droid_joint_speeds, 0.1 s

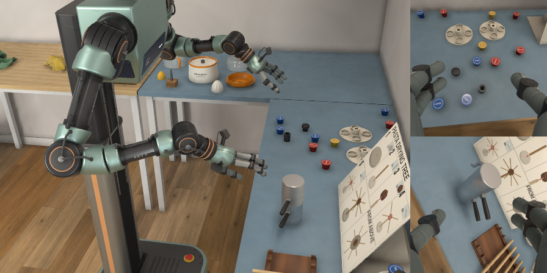R joints -22 37 128 38 -50 36, 463 -250 207, 69 33 -64, 72 -38 58, 85, tips 0 -52 145, 12 51 147, -12 50 147. L joints -15 39 128 23 -57 110, 504 310 236, 76 -9 -64, -12 -99 0, 83, tips 0 51 146, 12 -50 147, -12 -50 147. Torso joints 829. Base. Camera 603 -1368 999, -20 84 -51, 98 21 -4

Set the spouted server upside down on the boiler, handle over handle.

done
